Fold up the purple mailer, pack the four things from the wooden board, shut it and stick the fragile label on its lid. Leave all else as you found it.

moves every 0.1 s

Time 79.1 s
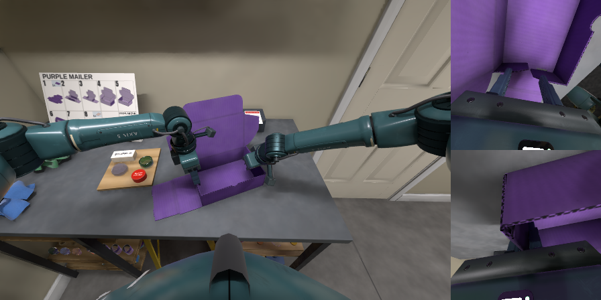C543 R523621364480587545408498462012e588532307 L475608343508600504534501406057e404545305 E501543

R508500505500501498494
R508501505501501498494
R507500504501500498495
R507500504500500499495
R507500504500500499495
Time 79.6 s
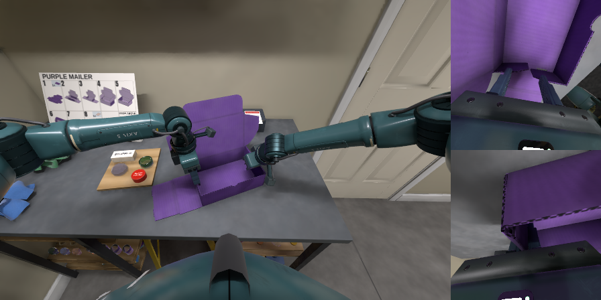C543 R523621364481587546407499462009e588532307 L474608343508600504534501406057e404545305 E501543

hold
hold
hold
hold
hold
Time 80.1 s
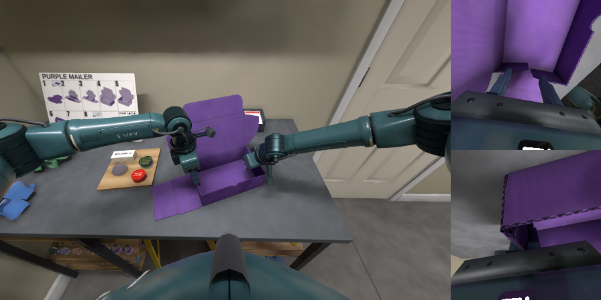C543 R523621364481587546407500462008e588532307 L474608343508600504534501406057e404545305 E501543

R503502501500500500508
R500505499
R500508499
R500510499
R500514499
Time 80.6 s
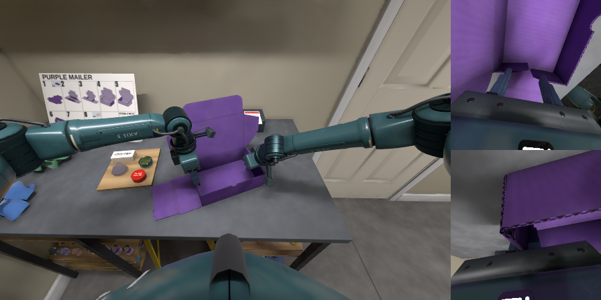C542 R523622364481586546407499463009e588533307 L474608343508600504534501406057e404545305 E501543

R500516499
R500518498499500499500
R500520498
hold
hold
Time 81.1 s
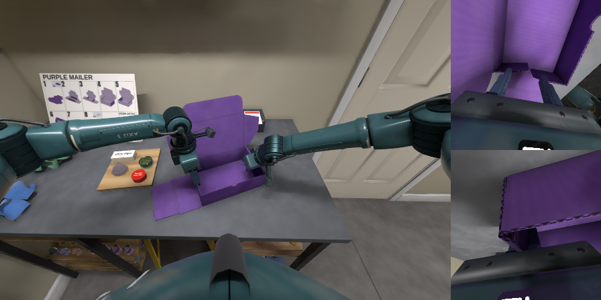C542 R523623364482587545407499463009e587533308 L474608344508600504534501406057e404545306 E501543

hold
R499520499
R499521500
R499523500
R499523500
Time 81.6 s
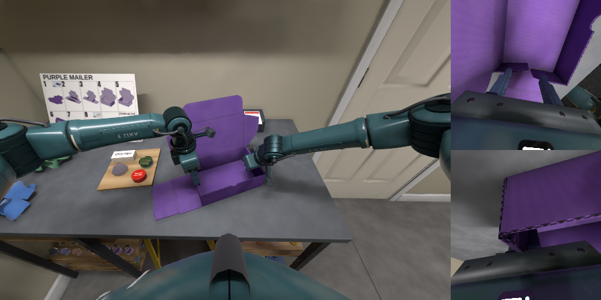C542 R523623364482588545407499463009e587533308 L474608344508600504534501406057e404545306 E501543

R499523500
hold
R499523500
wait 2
R501517500502500500490
R502512499
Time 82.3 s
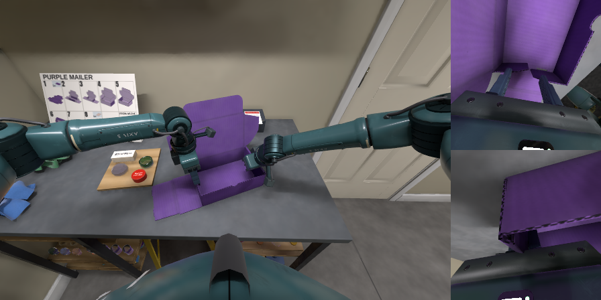C542 R523623364482588545407499463009e587533307 L474608343508600504534501406057e404545305 E501543

R504510500
R505508500
R505508501
hold
R505510501
R506512501
R505514501
R505516501
R505518500
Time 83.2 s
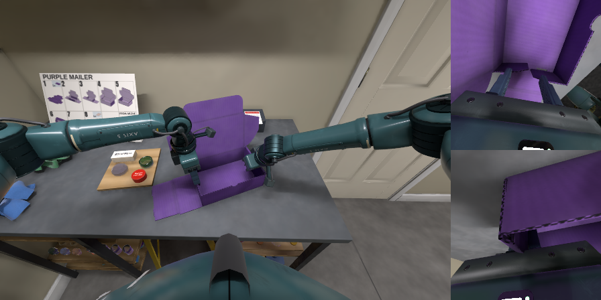C542 R524623364482588544407499463009e587533308 L474608344508600504534501406057e404545306 E501543

R504519500
R504520500
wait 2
R505520500502500500505
hold
R506521501
R506522501
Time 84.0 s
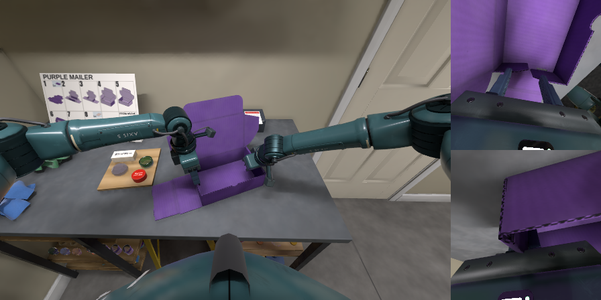C542 R524623364482588544407499463009e587533308 L474608344508600504534501406057e404545306 E501543

R506523501e504519498
Re506522497
hold
R506524501
hold
hold
